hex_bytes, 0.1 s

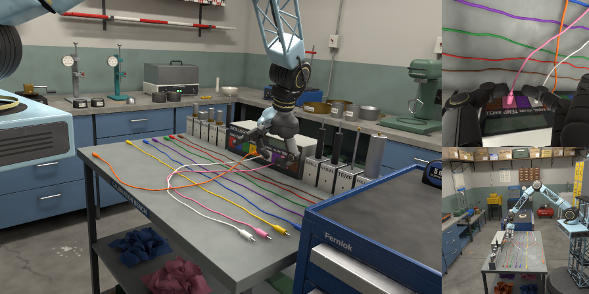R 174 335 978, -4 97 24, -71 -19 67, 23, tips 0 -25 158, 30 125 157, 0 22 160, -30 124 157. Base. Camera 1242, 2 29 96, 100 -6 0

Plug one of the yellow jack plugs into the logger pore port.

8577EA7948107E986ED9F8008107FE800800800800800800800800800800800800
